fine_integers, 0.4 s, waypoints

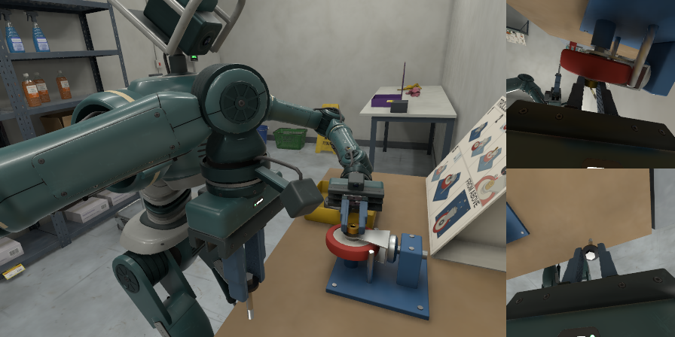R 352 -325 173, 0 0 -100, -13 -99 0, 25. L 427 -42 97, 13 -96 -23, 99 13 -2, 21. Base. Camera 500 -570 419, -44 83 -35, 89 44 -7
35182,-32535,17290,-31342,2053,-67,2489,42735,-4183,9683,12577,14659,-10189,2058,0,0,0

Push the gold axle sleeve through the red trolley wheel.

35494,-31265,17299,-31370,1573,-70,0,42734,-4191,9682,12547,14722,-10232,3358,2,-1,1
